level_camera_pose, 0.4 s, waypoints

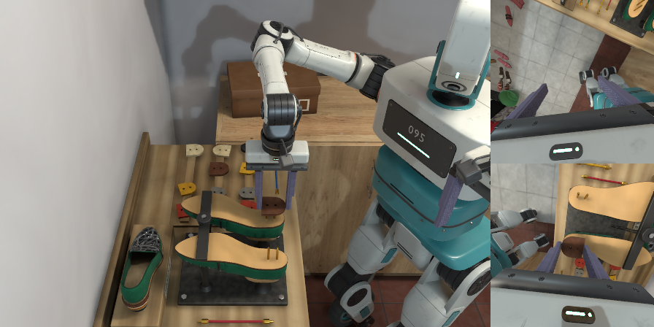R 68 810 788, 0 100 0, -100 0 1, 55. L 379 637 519, 0 100 0, -49 0 87, 128. Camera 1857, 0 66 75, 100 0 0
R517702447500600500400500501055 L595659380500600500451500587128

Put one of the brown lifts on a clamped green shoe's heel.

R517709447500600500400500501046
